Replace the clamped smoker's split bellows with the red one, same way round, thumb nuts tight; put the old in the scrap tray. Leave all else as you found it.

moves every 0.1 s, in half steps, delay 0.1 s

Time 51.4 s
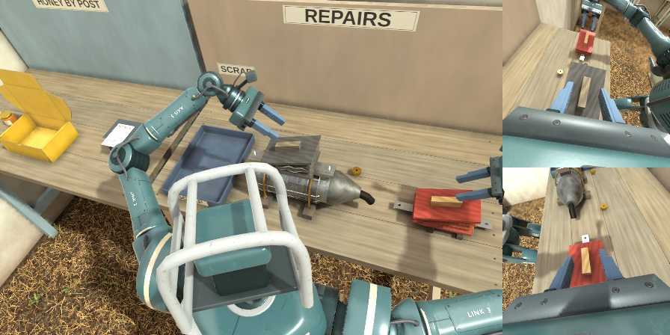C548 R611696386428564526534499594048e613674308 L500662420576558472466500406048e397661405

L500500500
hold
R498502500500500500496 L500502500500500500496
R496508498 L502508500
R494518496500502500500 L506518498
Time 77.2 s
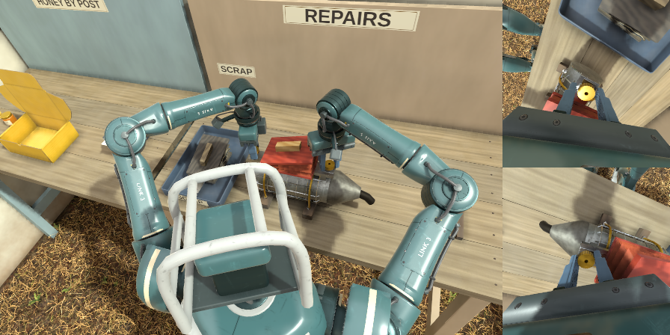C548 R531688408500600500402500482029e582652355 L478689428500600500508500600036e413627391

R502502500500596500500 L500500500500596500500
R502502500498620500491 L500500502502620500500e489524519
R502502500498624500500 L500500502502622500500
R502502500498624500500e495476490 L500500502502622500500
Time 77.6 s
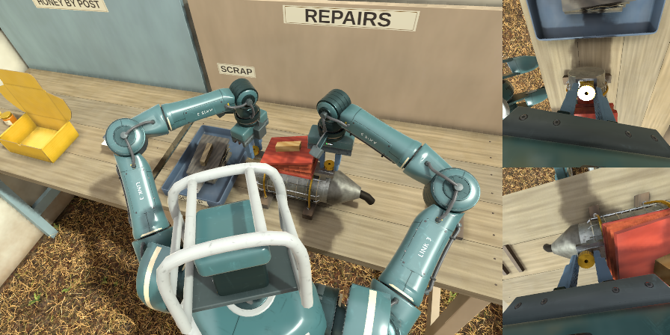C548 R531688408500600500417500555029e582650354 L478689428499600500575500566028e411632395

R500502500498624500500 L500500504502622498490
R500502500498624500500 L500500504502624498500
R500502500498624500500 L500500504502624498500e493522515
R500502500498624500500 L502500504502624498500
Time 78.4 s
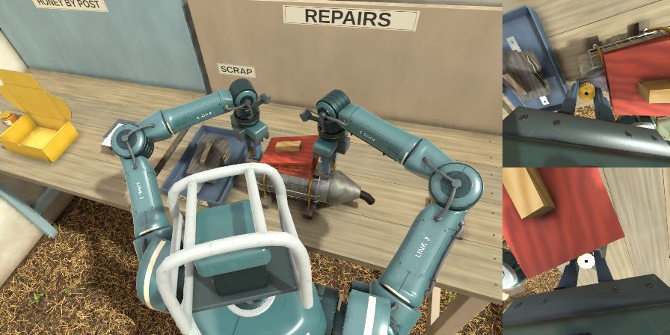C548 R532688408500600501565499576029e579641350 L478689428499600500557501418028e409642401

R500502500498622502500e487472489 L504500502500624498500
R500502500496622502500 L504500502500624498500
R500502500498624502500 L504500502500624498500e501518510
R500502500498624500500 L504500500500624498500
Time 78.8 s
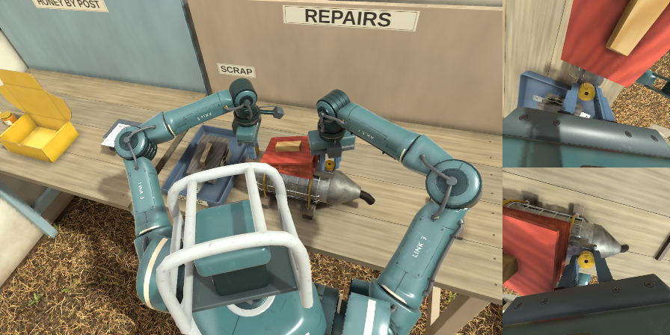C548 R532688408500600500599500486029e576634347 L478689428499600500461500408028e409647404

R500502500498622500500 L504500500500624496500
R500502500498622500500e479470486 L504500500500624498500e499518508
R500504500498622500500 L502500500500622498500
R500504500498624500500 L502500498502624498500
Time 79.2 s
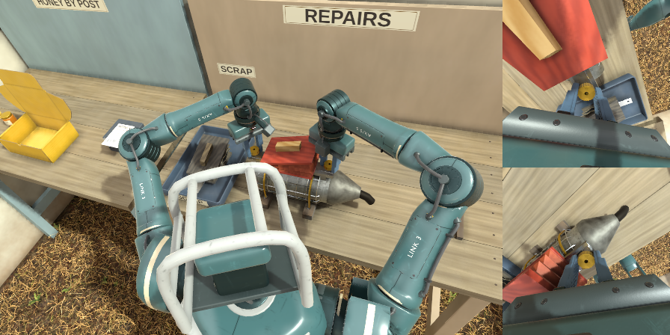C548 R532688408500600500560500420029e573630345 L478689428499600500407499462028e409650405

R500504500498624500500 L502500498500624498500e500516506
R500504498498624500500 L500500498500624498500
R500504498498614498500 L500500498500614498500
R500504498498572498500 L500500498500574498500
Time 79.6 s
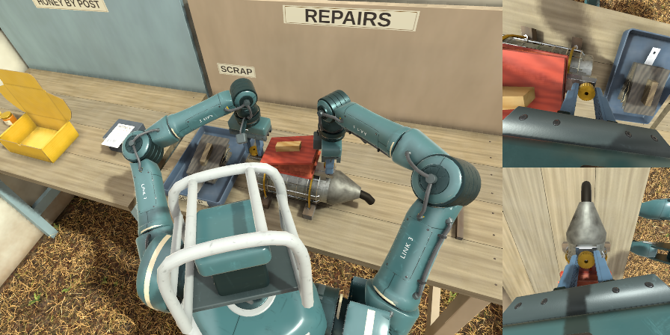C548 R532688408500600501466501406029e566622341 L479689428499600501418499557028e409654407

R500504498498528500500
hold
L498500498498500500500
hold
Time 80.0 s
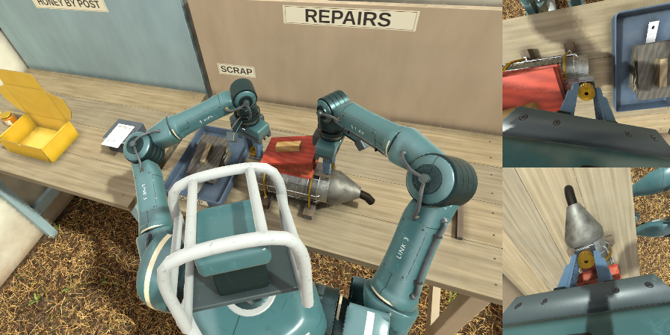C548 R532688408500600501454501411029e565621341 L479689428500600501426499567028e409655407

hold
R500500500500500500500
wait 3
R500502500498498500510 L498500498498498500510
R500502498498488500508 L498500498498490500508
R500502498500446500500 L498500500498448500500
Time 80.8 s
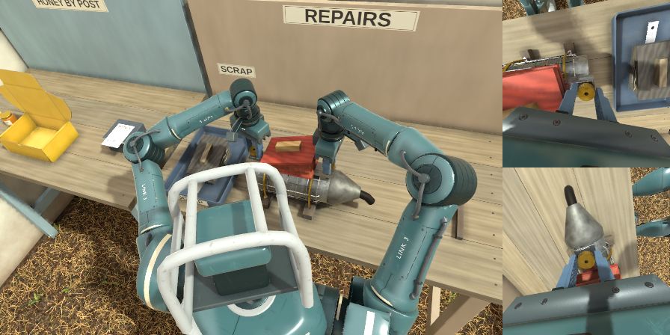C548 R532688408500600500457500410038e565622341 L478689428500600500424500565038e409655407

R500500500502404500500 L500500500500404500500
R500500500500382500500 L502500500500380500500
R500500500500378500500 L500500500498378500500e497480492
R500500502502378500500 L500500500498378500500
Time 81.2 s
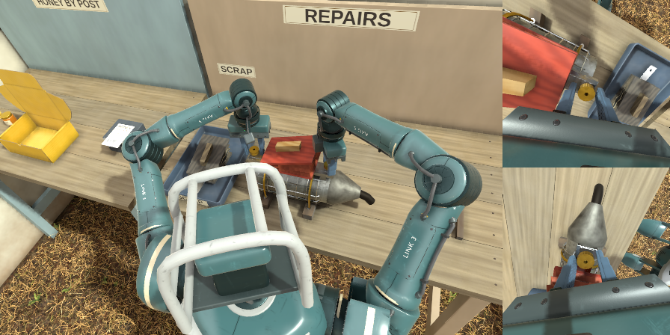C548 R532688407500600500521500402037e570626343 L478689428500600500400500504036e409654407

R500500500502376500500e521526510 L500498500500376500500
R500500500502376500500 L500500500498378500500
R500500500500378500500 L500500500498378500500
R500500500500378500500 L502500500498376500500e499478490
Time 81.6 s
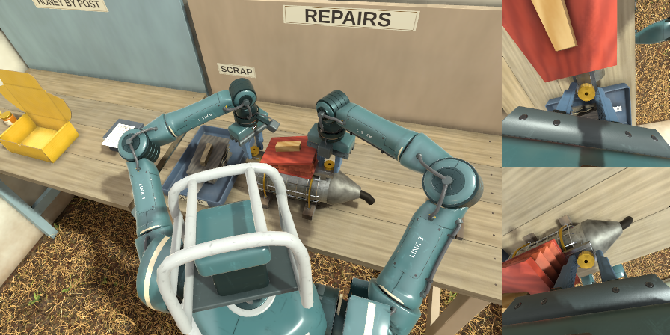C548 R532688408500600500594500466037e576634347 L478689428500600500443500418036e408649405

R500500500502376500500 L502500500500376500500
R500498500502376502500e513522509 L500500500500376500500
R500500500500378500500 L500500498498376500500
R500500500500378500500 L500500500498378502500
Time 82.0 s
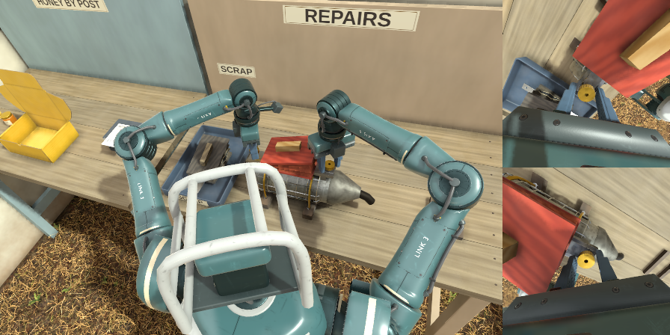C548 R532688408500600500590500543037e578638348 L478689428500600500518500402036e408646403

R500500500502376500500 L500500500498378502500e503476488
R502500500502378500500 L500500500500378500500
R500500500502378500500e507520510 L500498498500378500500
R500500500500378500500 L500500500498378500500
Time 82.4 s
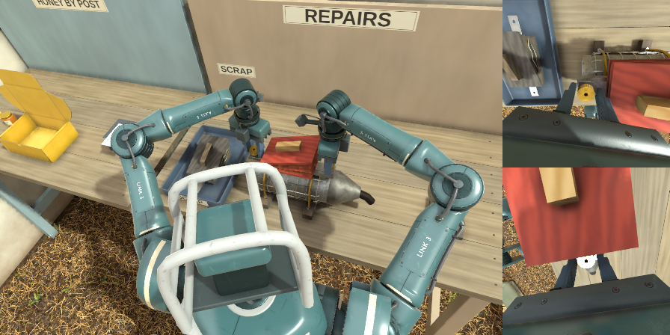C548 R532688407500600500523500597037e580643351 L478689428500600500588500453036e409641401

R500500500500378500500 L502500500498378500500
R500500500500378500500 L500502500498376502500e507474483
R500500500502378500500e503518508 L500500500498378502500
R500500500502376500500 L500498500500378500500
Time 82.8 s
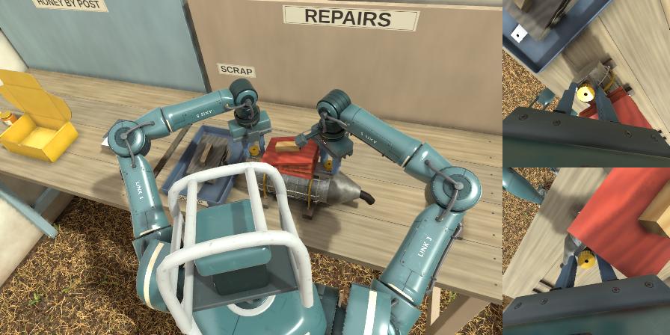C548 R532688408500600500439500579037e582648353 L478689428500600500592500539036e409636398

R502500500502376500500 L502500500500376500500
R500500500500378500500e501516508 L500500500498378500500
R500500500500386500485 L500500500498386500485
R498500500502428500500 L500500500500428500500
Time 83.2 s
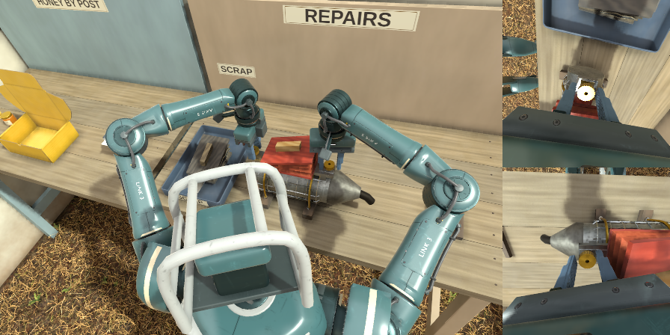C548 R532688408500600500400500502036e582652355 L478689428500600500528500596036e411631394

R500502500500480500500 L500500500500480502500
R502502500500546500500 L502500500500546500500
R502502500498596500500 L502500500500596500500e493518513
R502502500498618500492 L500500500500620500492
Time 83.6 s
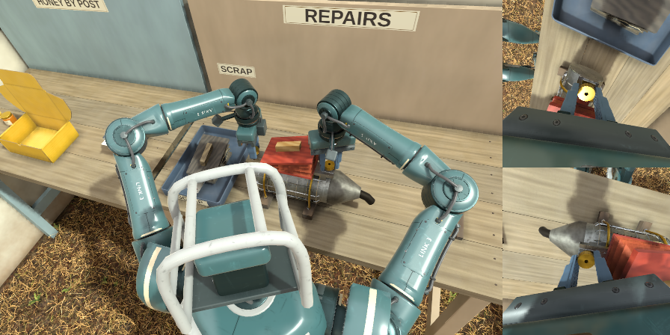C548 R531688408500600500400500503028e582653355 L478689428500600500529500596028e412630393

R502502500498624500500e495474490 L500500502502624498500
R502502500498622500500 L500500502502622498500
R502502500498624500500 L500500502502622498500
R502502500498624500500 L502500502502624498500e493522515
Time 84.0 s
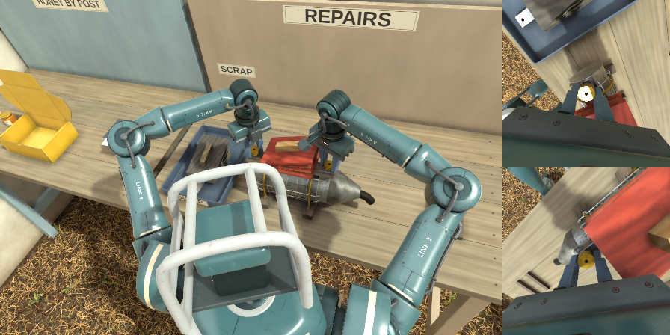C548 R531688408500600501439499580028e582649353 L478689428499600500593501537028e410635397

R502502500498624500500 L502500502502624498500
R502502500498624500500 L502500502502624498500
R502502500496622500500e491474489 L502500502502622498500
R502502500496624500500 L502500502502624496500
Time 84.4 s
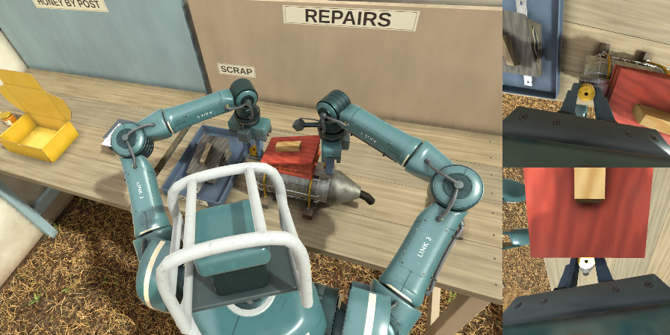C548 R531688408500600501525499597028e581645351 L478689428499600500587501451028e409640400

R500502500498624500500 L502500502502622496500e495518508
R500502500498622500500 L502500502500622498500
R500502498498622500500 L502500502500622498500
R500502498498624502500e489474487 L502500502500624498500
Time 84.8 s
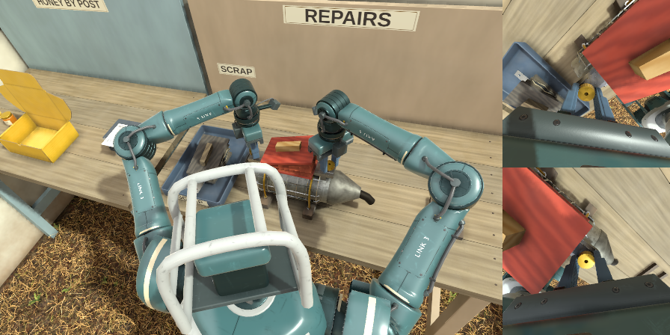C548 R532688408501600501595499530028e578638349 L478689428499600500505500400028e408646403

R500502498498624502500 L502500502500624498500e501516508
R500502498496624502500 L502500502502624498500
R500502498496624502500 L502500502502624498500
R500502498498622502500 L502500500502622498500
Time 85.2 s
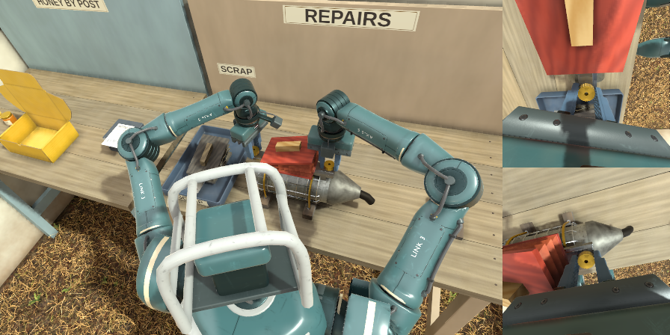C548 R532688408500600500583500444028e575632346 L478689428499600500425499434028e409650405

R500504498498622500500e475468486 L502500500502624498500e498514506
R500504498498622500500 L500500500500622498500
R500504498498624500500 L500500500500624498500
R500504498496622500500 L500500500500624498500
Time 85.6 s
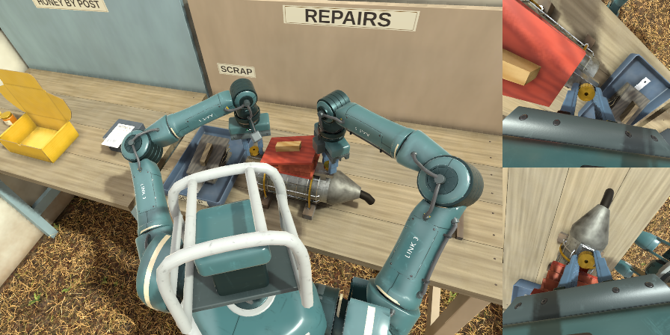C548 R532688408500600501508501400028e570626343 L478689428499600500402499517028e409654407

R500504498496614500510 L500500500500616498510e500512504
R500504498498574500508 L500500500500574498508
R500504500498518500500 L500500500500518498500
R500500500500454500500 L500500500500454500500e495478490
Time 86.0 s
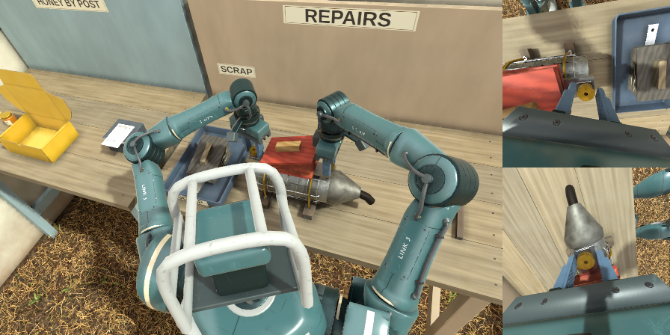C548 R532688408500600500457500410038e566623341 L478689428500600500424500565036e409655407

R498498500500404500500 L500500500498404500500e495466486
R500498500500382500500 L502498500498382500500
R500500502502376500500 L502500500500376500500
R500502500502378500500e523526510 L500502500500378500500e497482490
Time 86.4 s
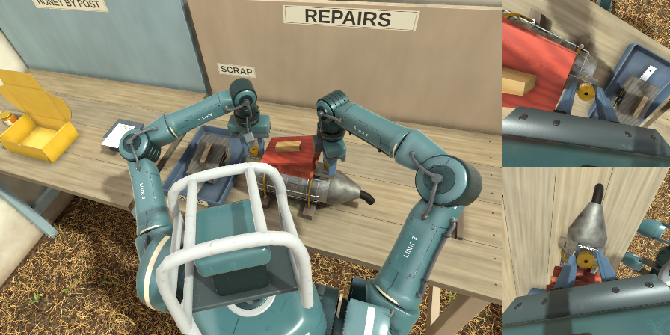C548 R532688408500600500533500406036e572628344 L478689428500600500400500493036e409650405

R500500500502378500500 L500500500500378500500
R500498500502378500500 L500498500498378500500
R502500500500378500500 L500500500498376500500e499480490
R502500500500378500500 L500500500498376500500
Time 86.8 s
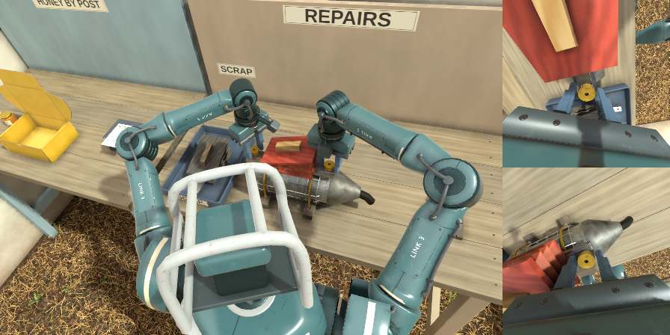C548 R532688408500600500590500457036e575633346 L478689428500600500435500424036e408647404

R500500500502378500500e513524511 L500500500500378500500
R500500500502376500500 L500500500500378500500
R500500500500376500500 L502500498498378500500e503474486
R500500500500378500500 L500500498498376500500
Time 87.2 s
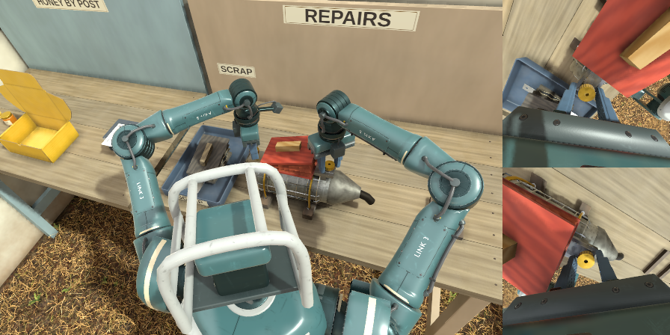C548 R532688408500600500585500553036e579640349 L478689428500600500529500404036e408641401

R500500500502378500500e509522509 L500500500498376502500
R500500500502376500500 L500500500498378500500
R500500500500376500500 L500500500500378500500
R500500500500378500500e505520510 L500500500500378502500
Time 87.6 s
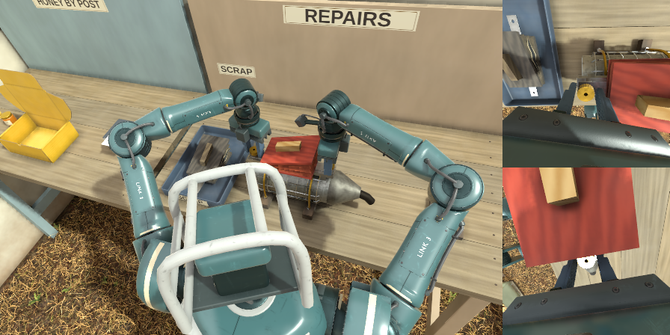C548 R532688408500600500511500599036e581645352 L478689428500600500593500463036e409637398

R500500500500380500500 L502500500498378502500
R500500500502378500500 L502500500498378500500
R500502500502378500500 L500500500498378500500
R500500500500376500500e501516508 L500500500500376500500
